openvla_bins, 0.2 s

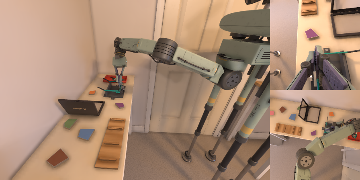R -100 -62 775, -2 99 -13, -99 0 11, 1. Base. Camera 440, 3 -87 -48

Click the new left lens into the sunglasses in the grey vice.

127 124 134 125 121 125 0 128 128 128
